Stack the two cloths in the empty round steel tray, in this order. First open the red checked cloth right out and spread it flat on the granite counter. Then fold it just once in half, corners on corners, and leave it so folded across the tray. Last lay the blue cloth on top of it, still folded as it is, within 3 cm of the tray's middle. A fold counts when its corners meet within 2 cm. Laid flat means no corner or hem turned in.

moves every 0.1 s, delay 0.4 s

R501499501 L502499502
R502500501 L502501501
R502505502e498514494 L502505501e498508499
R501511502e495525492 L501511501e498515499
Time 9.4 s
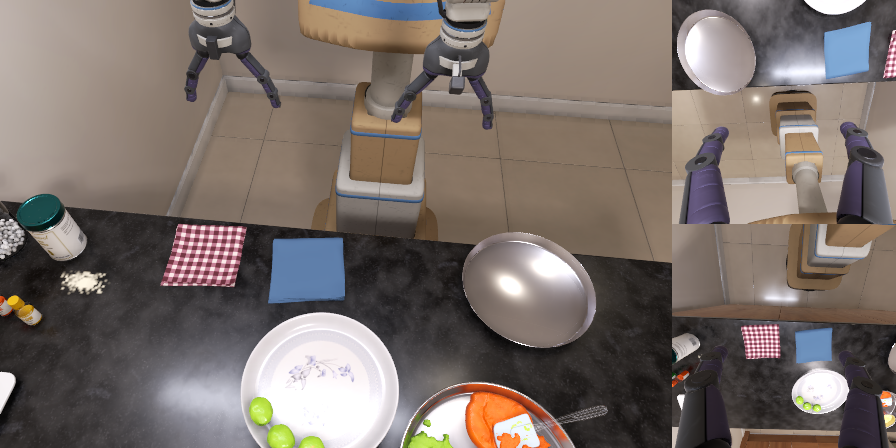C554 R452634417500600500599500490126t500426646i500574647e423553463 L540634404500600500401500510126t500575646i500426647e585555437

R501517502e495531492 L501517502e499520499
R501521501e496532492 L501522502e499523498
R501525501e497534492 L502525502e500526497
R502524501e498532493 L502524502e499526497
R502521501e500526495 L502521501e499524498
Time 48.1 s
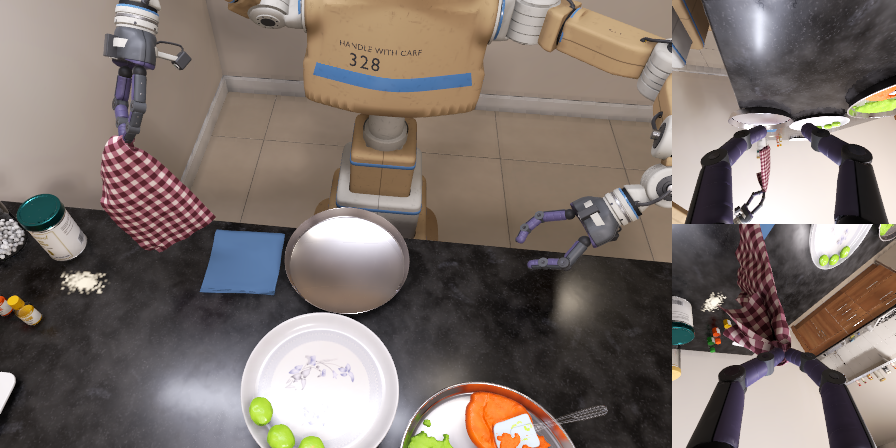C554 R417624387485566426565450442000t500492646i500508647e407595484 L585685374424564488515499401040t500528646i500472646e648635439

R500498501499500500500
hold
hold
hold
hold
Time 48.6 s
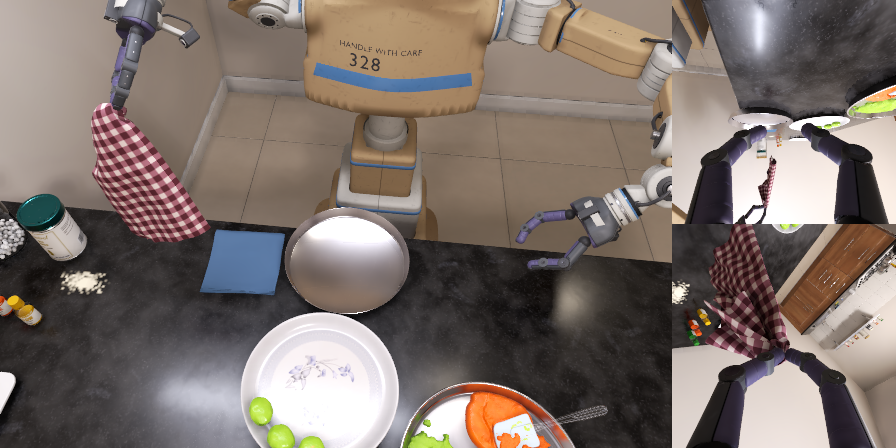C554 R420609385481551416555435448000t500492646i500508647e409592486 L585685374424564488515499401040t500528646i500472646e648636439

hold
hold
hold
hold
hold
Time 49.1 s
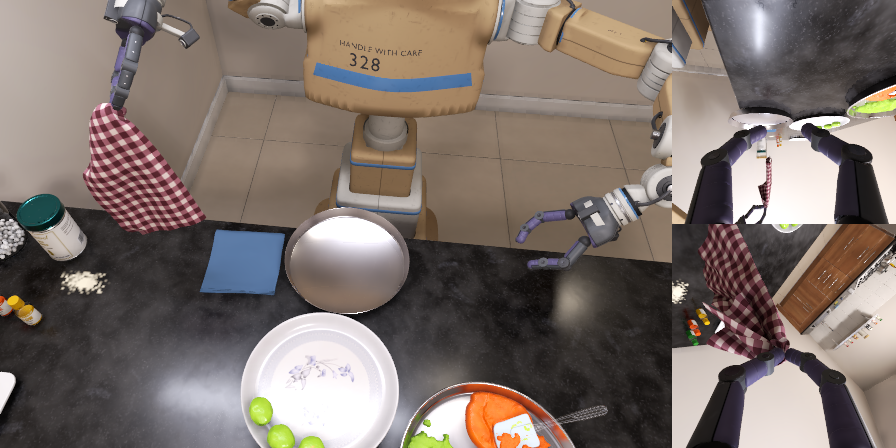C554 R420609385481551416555435448000t500492646i500508647e409592486 L585685374424564488515499401040t500528646i500472646e648636439

hold
hold
hold
hold
hold
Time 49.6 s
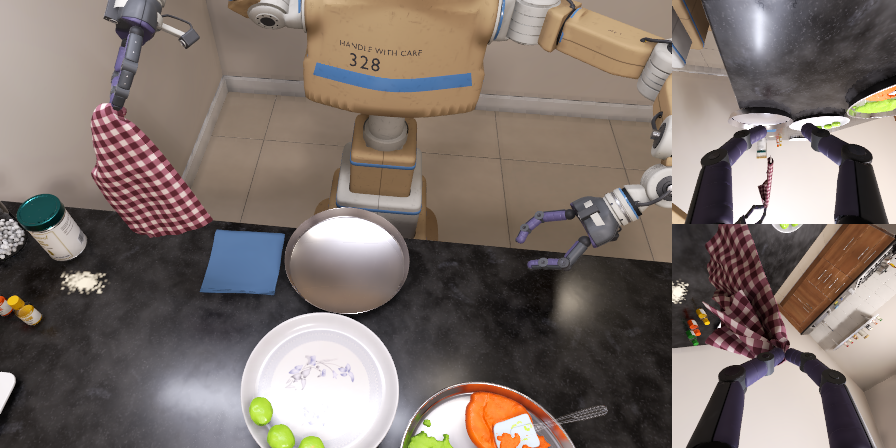C554 R420609385481551416555435448000t500492646i500508647e409592486 L585685374424564488515499401040t500528646i500472646e648636439

hold
hold
hold
hold
hold
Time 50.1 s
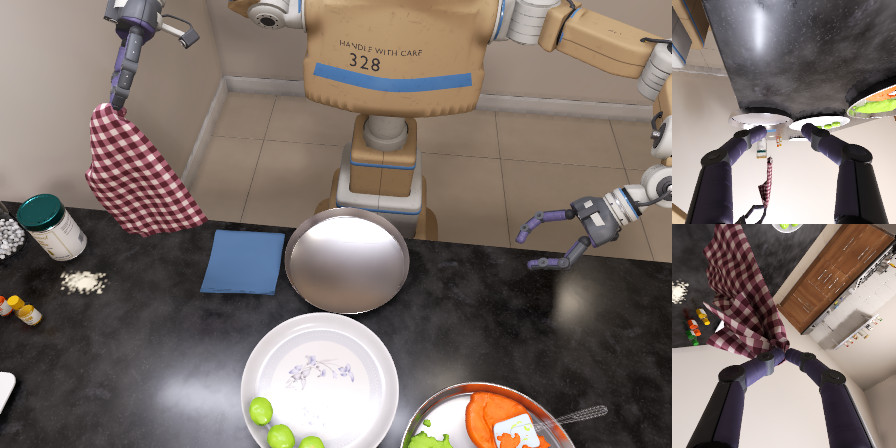C554 R420609385481551416555435448000t500492646i500508647e409592486 L585685374424564488515499401040t500528646i500472646e648636439

hold
hold
hold
hold
hold
